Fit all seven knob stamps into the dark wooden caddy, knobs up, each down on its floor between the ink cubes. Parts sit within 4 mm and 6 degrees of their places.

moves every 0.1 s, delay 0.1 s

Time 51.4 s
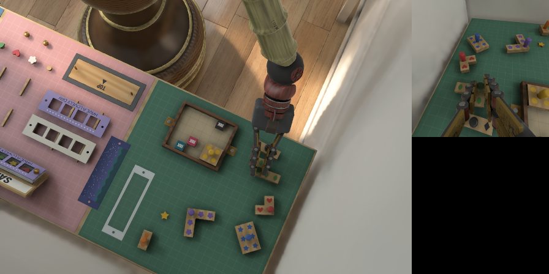C578 R536817303486571431402500520014e500684398

R491468504505493499500
R487471504507488499500
R484477504508485500500
R482483505507483500500
R482486505507482500500
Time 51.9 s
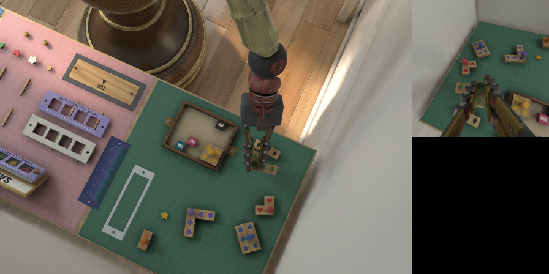C578 R530804304499577437400500502014e490669400

R482489506507482501500
R482489505505482501500
R481492506504481501500
R480494507503481501500
R480494507502481500500
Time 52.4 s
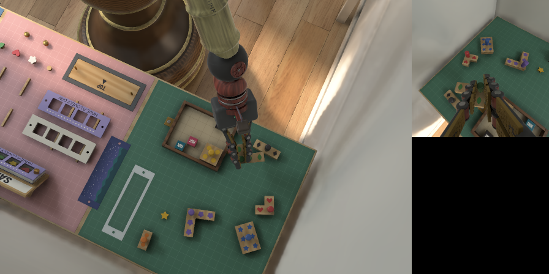C578 R522799307517583447405500469014e476659400

R480496507501481500500
R480497508500481500500
R480498508499481500500
R481499508498481499500
R481500507498481498500
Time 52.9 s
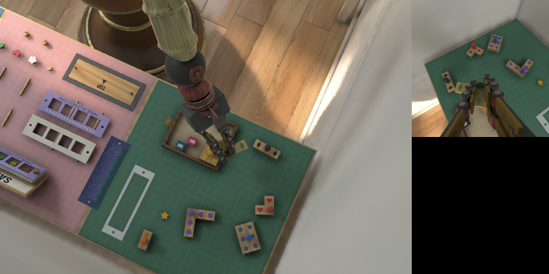C578 R512798309533583456420500439014e462660404

R481500506498481497500
R480500506497481497500
R481502506497481497500
R481502506497482496500
R482504505497482495500
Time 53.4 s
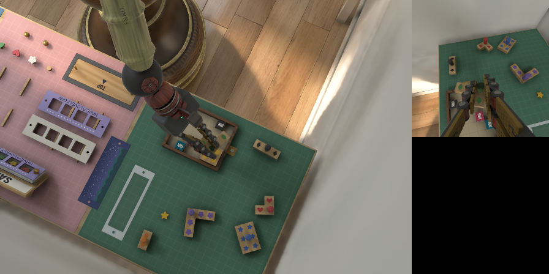C578 R503799312551579467445500417014e450666406

R482505505497483494500
R484506505498484494500
R486507505498487494500
R490507503498491496500
R493507503499494497500
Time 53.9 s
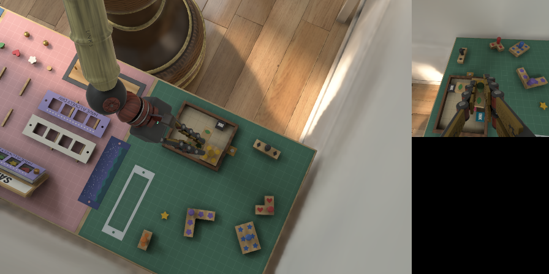C578 R496802314565573478468501405014e441674400

R497502502
hold
R499497501499500500500
Re499509500
hold
